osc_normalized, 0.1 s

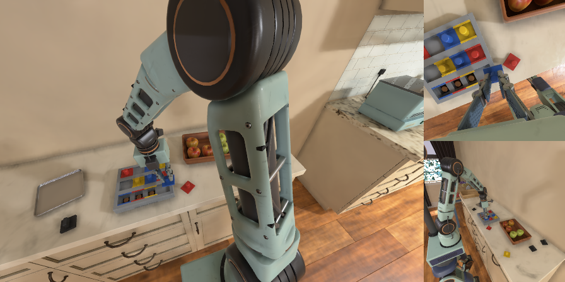R 394 174 113, 5 -9 -99, -12 -99 9, 18. Base. Camera -1 110 636, 70 -22 -68, -30 -95 0

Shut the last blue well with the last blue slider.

[0.000, 0.046, -0.030, -0.005, -0.006, 0.045, 0.86, 0.000, 0.000, 0.000]
